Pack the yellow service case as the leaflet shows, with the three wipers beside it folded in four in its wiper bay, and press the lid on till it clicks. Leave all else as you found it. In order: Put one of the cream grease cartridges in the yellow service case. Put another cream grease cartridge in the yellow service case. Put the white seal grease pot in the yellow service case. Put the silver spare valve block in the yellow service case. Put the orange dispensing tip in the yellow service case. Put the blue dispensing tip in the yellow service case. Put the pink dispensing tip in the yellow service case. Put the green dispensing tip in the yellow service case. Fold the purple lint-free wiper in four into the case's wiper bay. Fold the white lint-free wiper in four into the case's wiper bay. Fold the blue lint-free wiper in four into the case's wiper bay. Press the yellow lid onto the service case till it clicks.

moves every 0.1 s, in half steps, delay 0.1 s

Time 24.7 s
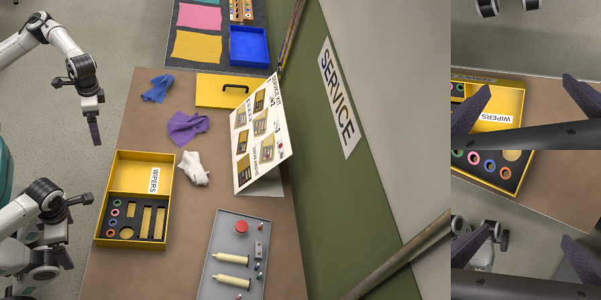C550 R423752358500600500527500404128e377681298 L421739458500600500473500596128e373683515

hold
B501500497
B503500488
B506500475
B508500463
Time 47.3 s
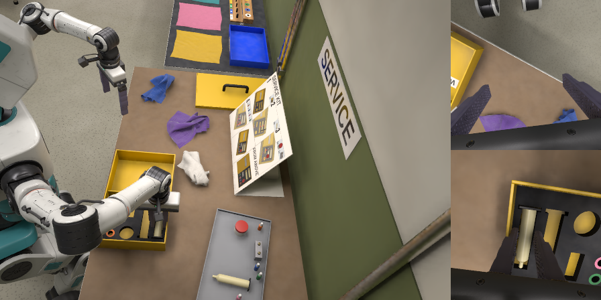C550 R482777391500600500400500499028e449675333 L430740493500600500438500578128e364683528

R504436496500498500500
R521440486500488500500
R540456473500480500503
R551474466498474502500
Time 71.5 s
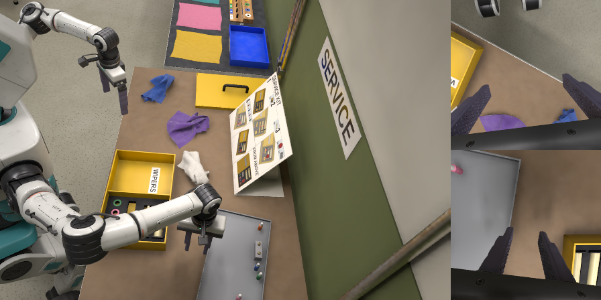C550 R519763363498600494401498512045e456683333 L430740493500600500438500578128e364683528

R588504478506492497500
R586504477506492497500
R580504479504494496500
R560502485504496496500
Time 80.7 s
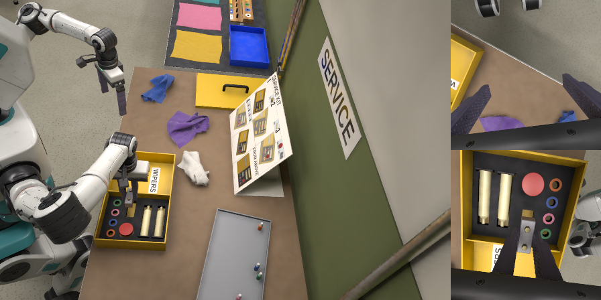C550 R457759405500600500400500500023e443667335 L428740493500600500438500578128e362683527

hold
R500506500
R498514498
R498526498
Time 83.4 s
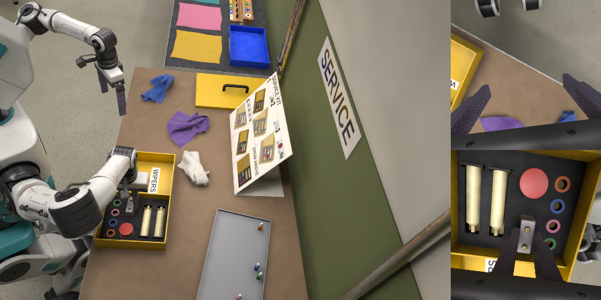C550 R456773404500600500400500500023e448668339 L428740492500600500438500578128e362683527

R500510500
R500510500
R500510500
R500510500
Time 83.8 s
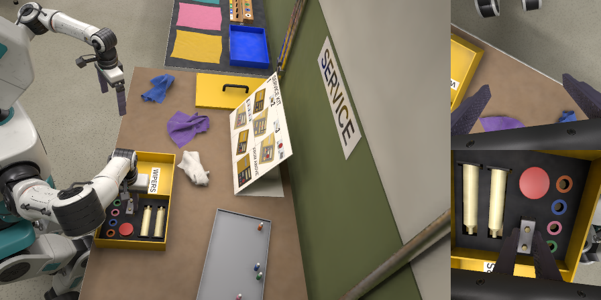C550 R456776404500600500400500500023e450669341 L428740492500600500438500578128e362683527

R500508500
hold
hold
hold
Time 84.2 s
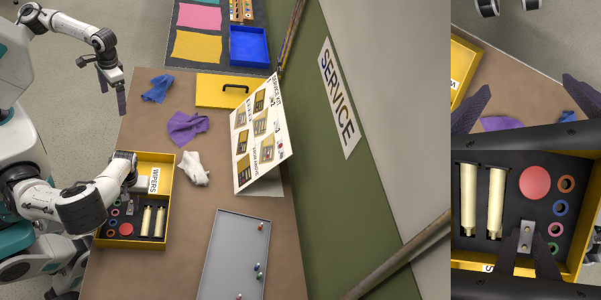C550 R456777404500600500400500500023e450669341 L428740492500600500438500578128e362683527

R500500500500500500510
R500500500500500500509
hold
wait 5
R500488500
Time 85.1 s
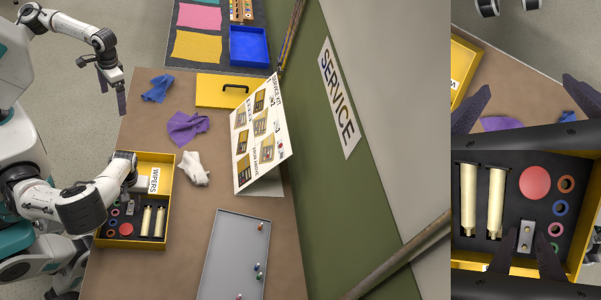C550 R456777404500600500400500500032e450669341 L428740492500600500438500578128e362683527

R500472500
R502452500500498500500
R508438499498496498500
R528448496496488496500
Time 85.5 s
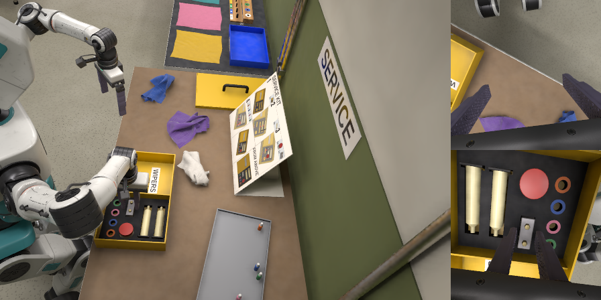C550 R457769404500600500400500499032e446668337 L428740492500600500438500578128e362683527

R551466494494478495500
R567480494494472495500
R571486494493470493500
R569492492493468491500
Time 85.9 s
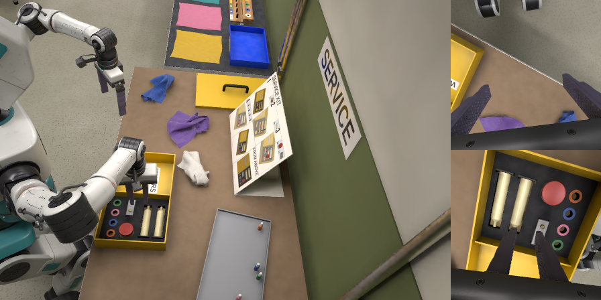C550 R468762403504600497402503482032e447669337 L428740492500600500438500578128e362683527

R565496494493468491500
R565498494493470491500
R565500494493470491500
R563500495495468492500
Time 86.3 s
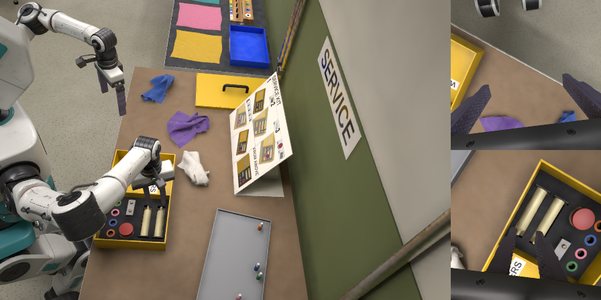C550 R483761402511599493409507459032e451671340 L428740492500600500438500578128e362683527

R561500495495468492500
R563500493493470491500
R563500495493470491500
R563502495495468492500
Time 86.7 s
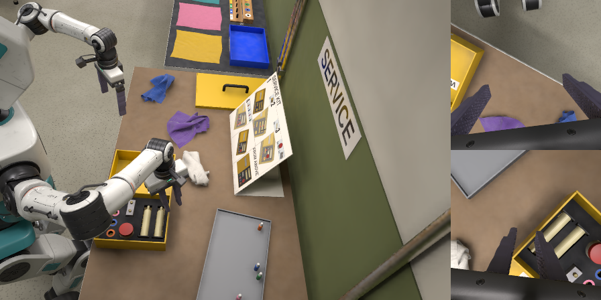C550 R494761400517598492420509441032e453672341 L428739492500600500438500578128e362683527

R563500495495468492500
R563500495495470492500
R562500497493470491497
R563500495493468491497
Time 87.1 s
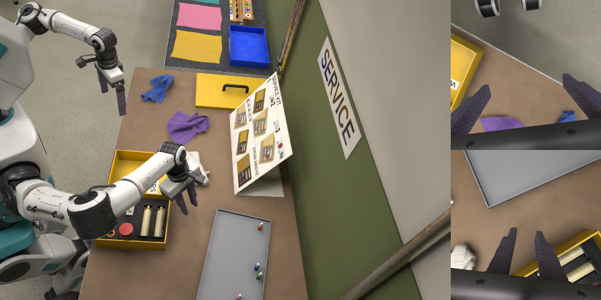C550 R510762399526596493439510422032e456675343 L428740492500600500438500578128e362683527

R561500495495468492500
R561500495495470492500
R562500497493470491500
R562500497493468491500
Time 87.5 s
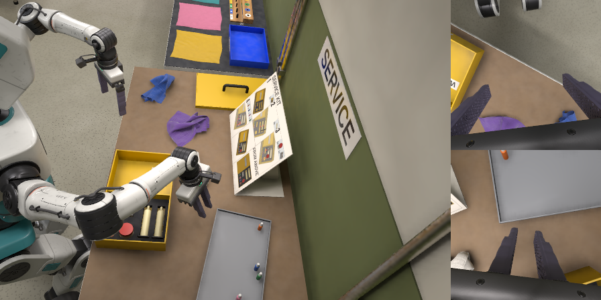C550 R522762398532595495457510410029e458677343 L428739492500600500438500578128e362683527

R562500497495468492500
R563500495495470492500
R564500498495470492500
R573502496495472494500
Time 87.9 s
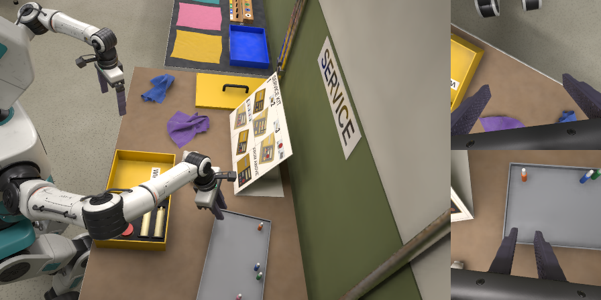C550 R537762397539592499482506402029e461682345 L428740492500600500438500578128e362683527

R581506495495474494500
R585508495495476494500
R585510495495478494500
R583514497497478494500
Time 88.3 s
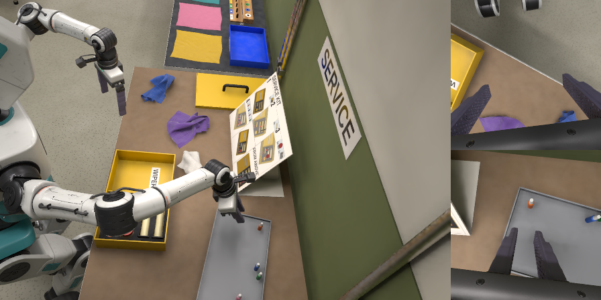C550 R552763396542591503499503400029e465686350 L428740492500600500438500578128e362683527

R576520499497480494500
R556540499497488494500
R532556501498494496500
R516552501
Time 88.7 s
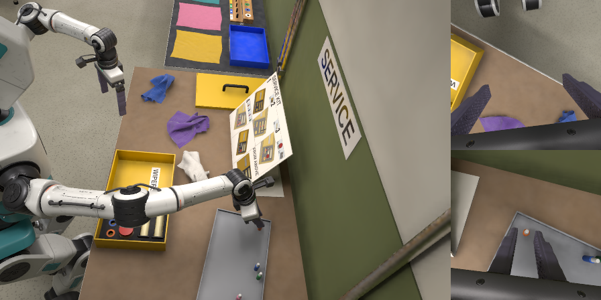C550 R568770395544589506513500401029e472696361 L428740492500600500438500578128e362683527

R508536501
R504516502
hold
hold
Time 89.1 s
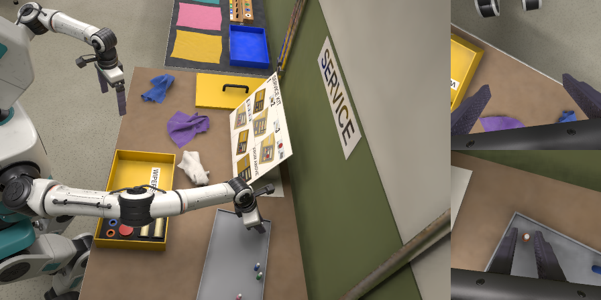C550 R570776395545589506514500401029e473699362 L428740492500600500438500578128e362683527

hold
R500500500500500500495
hold
hold
R500500500500500500495
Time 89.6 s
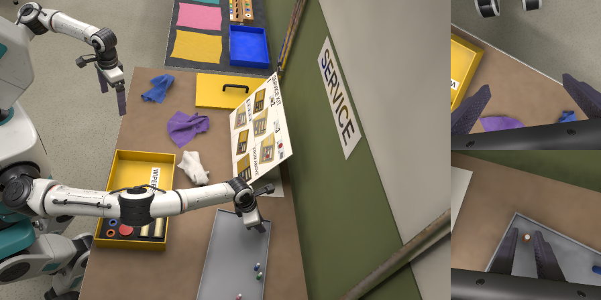C550 R570776396545589506514500401024e473699362 L428740492500600500438500578128e362683527

hold
R500500500500500500495
hold
R500500500500500500495
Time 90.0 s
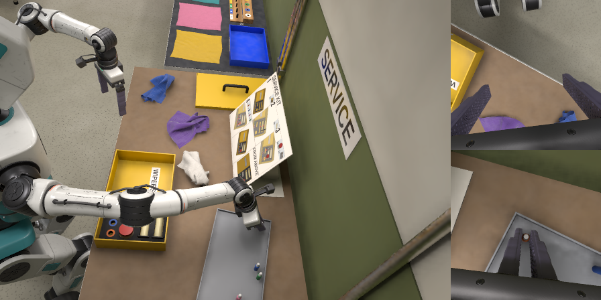C550 R570776396545589506514500401014e473699362 L428740492500600500438500578128e362683527

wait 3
R500500500500500500496
hold
R500500500500500500504
hold
R500494500
R500482500
R496462500
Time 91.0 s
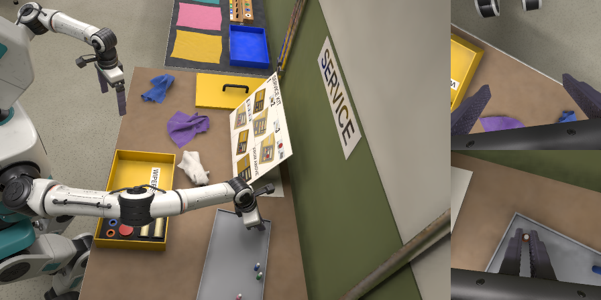C550 R570776396545589506514500401013e473699362 L428740492500600500438500578128e362683527

R490442499500504500500
R472440496500510500500
R445454491500518500500
R425468487500524502500e468452449
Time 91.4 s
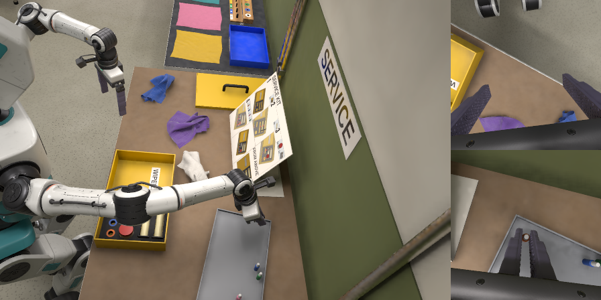C550 R566764395546589504509500400013e469689356 L428740493500600500438500578128e362683527

R417472487500528502500
R417476487500530502500
R417482487500530502500
R421490487500530502500
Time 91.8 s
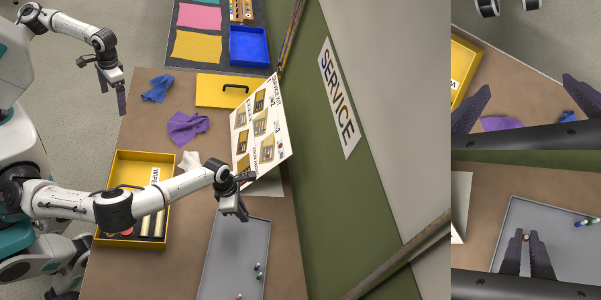C550 R548758393546589495488500401013e461680347 L428740492500600500438500578128e362683527

R423496487500532502500
R425500487498534502500
R427500488498536502500
R427500490500534502500
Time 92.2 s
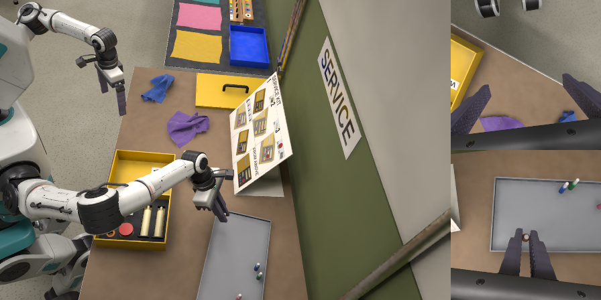C550 R532757390543589484464500407013e457674346 L428740492500600500438500578128e362683527

R425502489500534500500
R425502489500534500500
R425500489500534502500e488486503
R427500490500534502500
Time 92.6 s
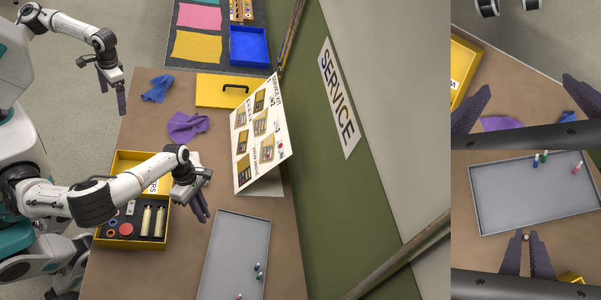C550 R517757388539589475445500417013e454670346 L428740492500600500438500578128e362683527

R425502489500534502500e496498496
R425500489500534500500e499504492
R425500489500534500500e496496498
R424500491500534502500e492488503
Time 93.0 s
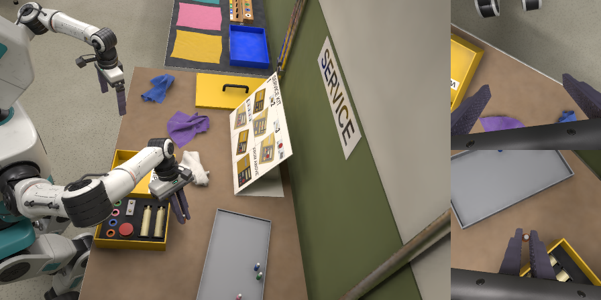C550 R499757386530589465423501436013e452668345 L428740492500600500438500578128e362683527

R424500491500534502500e498500498
R424502491500534502500e503508492
R427502490500534500500e498500496
R424500491500534500500
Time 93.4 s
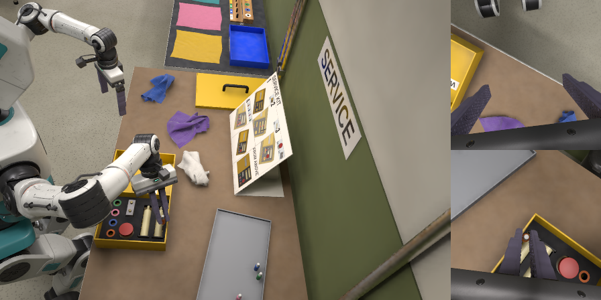C550 R482758384520589459410500457013e451668345 L428740492500600500438500578128e362683527

R422498491500534502500
R424500491500534502500
R424502491500534500500
R424502493500534500500e503508490
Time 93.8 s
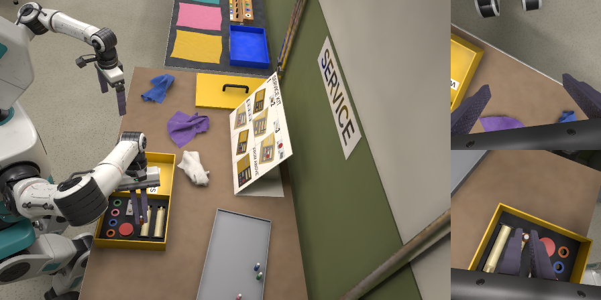C550 R466757382509589455402500481013e449665345 L428740492500600500438500578128e362683527

R424500493500534502500e505514484
R426504492500532502500e499504490
R430508494500530500500e494494497
R448526497500524500500e503498506
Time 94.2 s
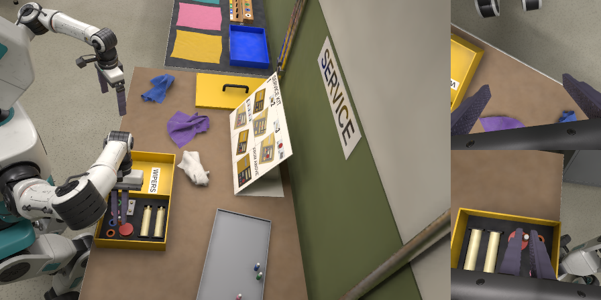C550 R451758381499589454400500503013e449667343 L428740492500600500438500578128e362683527

R474554498e518508520
R492562499502504502500e526512524
R498546500e525518514
R500526500e518520504
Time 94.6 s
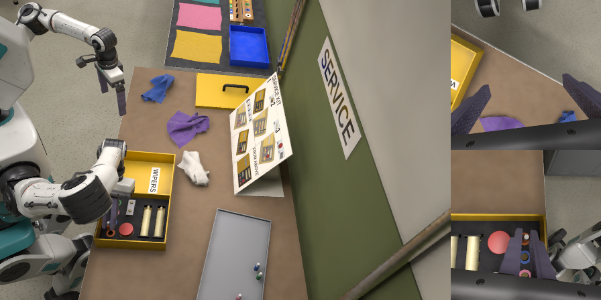C550 R444768380493589455401500514013e453668348 L428739492500600500438500578128e362683527

Re506512499
R500502502500500500500
hold
hold
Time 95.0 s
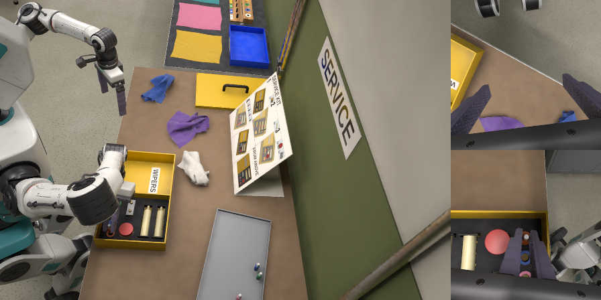C550 R444771380493589455401500514013e454670348 L428740492500600500438500578128e362683527

hold
R500502500
R500506500
R500510498
R500510498
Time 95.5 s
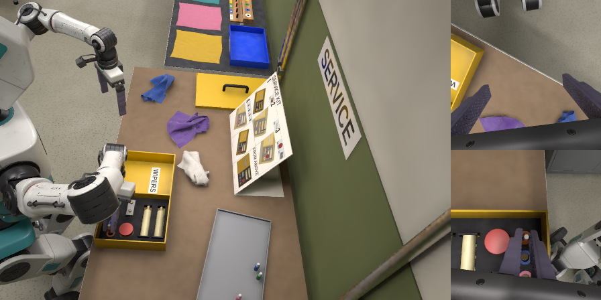C550 R444771380493589455401500514013e455670349 L428740492500600500438500578128e362683527

R500510500
R500512500
R500514502
R500512502
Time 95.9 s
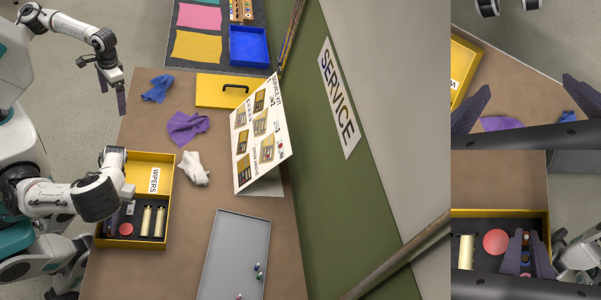C550 R444774380493589455401500514013e456671350 L428740492500600500438500578128e362683527

R500508502
R500506502
R502504502
hold
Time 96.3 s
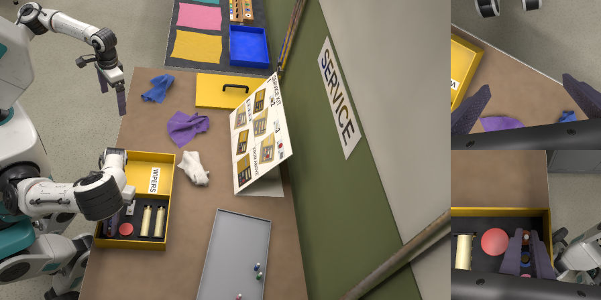C550 R444776380493589455401500514013e457671351 L428740492500600500438500578128e362683527

hold
R500500502502500500510
R500500502502500500507
hold
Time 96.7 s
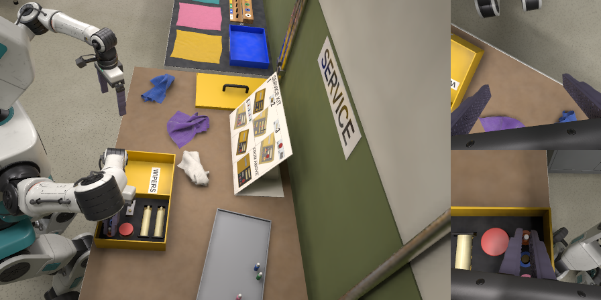C550 R444776380493589455401500514013e457671350 L428740492500600500438500578128e362683527

hold
hold
hold
hold
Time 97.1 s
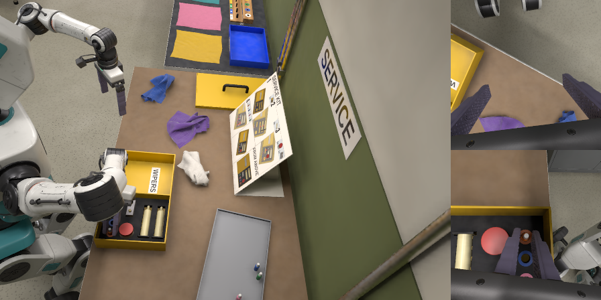C550 R444776380493589455401500514020e457671350 L428740492500600500438500578128e362683527

hold
hold
R500488500
R500472500
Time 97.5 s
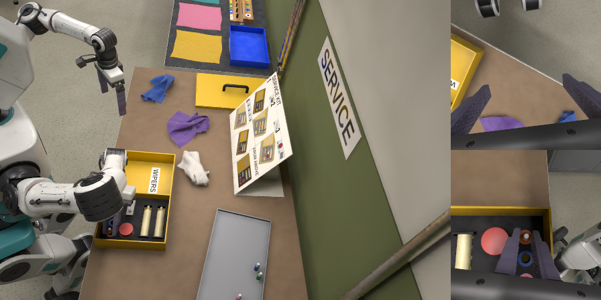C550 R444776380493589455401500514020e457671350 L428740492500600500438500578128e362683527

R504450498
R512436497500498500500
R539448493498492500500
R567468488498486500500
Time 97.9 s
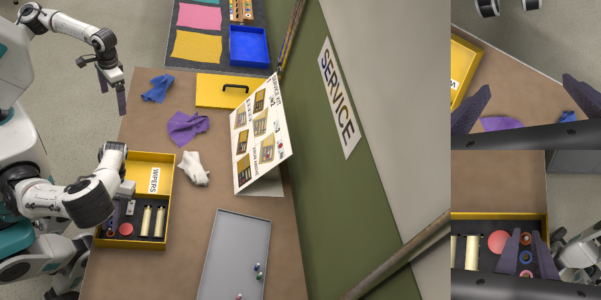C550 R446764380494589456401500513020e451669343 L428739492500600500438500578128e362683527

R586482485500482500500
R590488484500480500500
R592494484500480500500
R594498486500478498500
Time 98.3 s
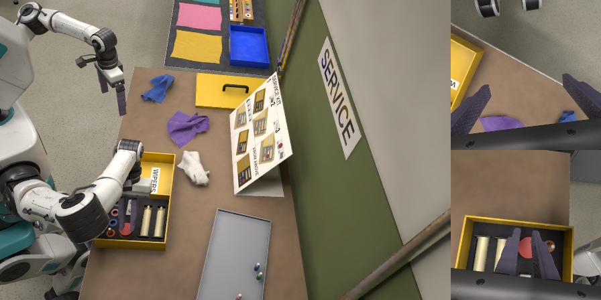C550 R464761377499590456400499500020e451673337 L428739492500600500438500578128e362683527

R594502484500476498500
R594502484500476498503
R594502486500478500500
R594502486500478498500
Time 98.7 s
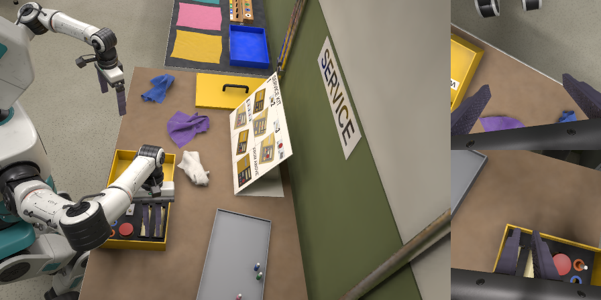C550 R484761373506590457401499483020e453677336 L428739492500600500438500578128e362683527

R594502486500478498500
R594500486500476498500
R593500488500476498500
R593502488500478498500
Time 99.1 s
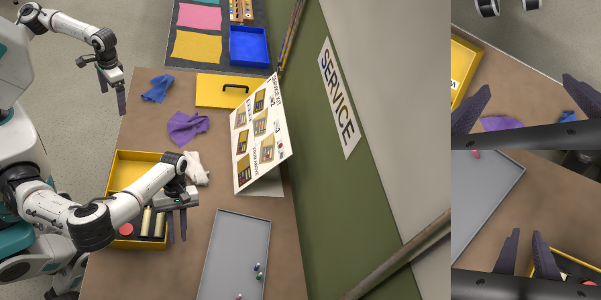C550 R502761370512590458405499469023e455679337 L428739492500600500438500578128e362683527

R594502486500478498500
R594502486502476498503
R593500488502476498500
R591502488500478498500
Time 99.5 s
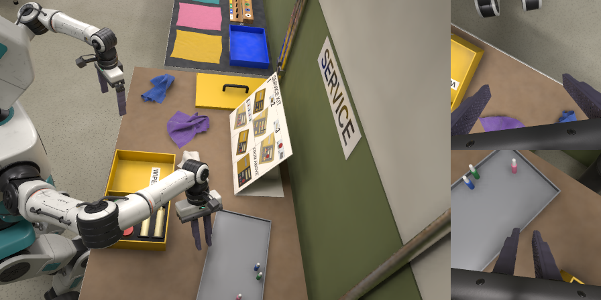C550 R522761367519590462411499454023e459681340 L428740492500600500438500578128e362683527

R591504490500482498500
R591508490502486498500
R593508488502488498500
R591510488500488498500
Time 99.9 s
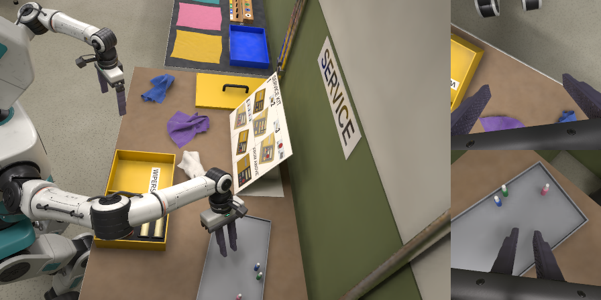C550 R542762364524591465418499443026e464685347 L428740492500600500438500578128e362683527

R589514490500488498500
R581520489500488498500
R557536491
R531556495500496498500e517540530
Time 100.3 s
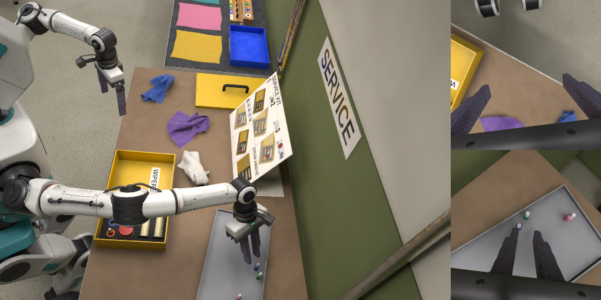C550 R562766360527591467424499435026e472696362 L428740492500600500438500578128e362683527

R514554497e511516533
R506540497e506496543
R504518498e503490538
R504506498e500496520
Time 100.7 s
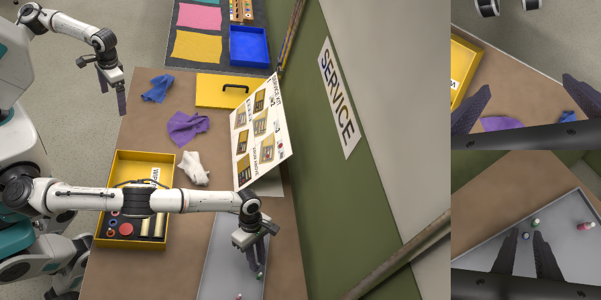C550 R564776359527591467424499434026e474698368 L428740492500600500438500578128e362683527

Re499498506
hold
hold
R498500500500500500495
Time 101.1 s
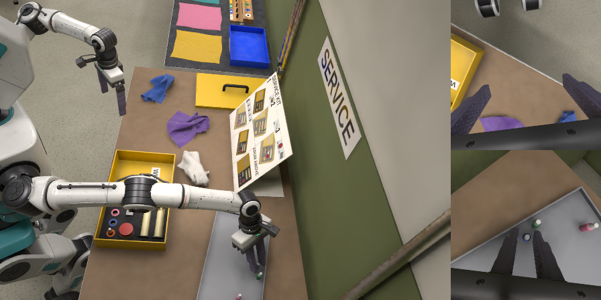C550 R565776359528590468425500434026e474697371 L428740492500600500438500578128e362683527

hold
hold
R500500500
R500500500500500500495
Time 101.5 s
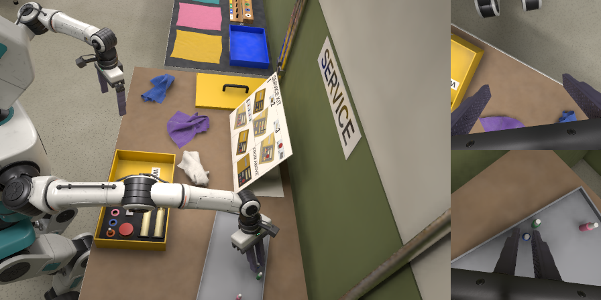C550 R565776359528590468425500434021e474697371 L428740492500600500438500578128e362683527

hold
R500500500500500500495
hold
R500500500500500500496
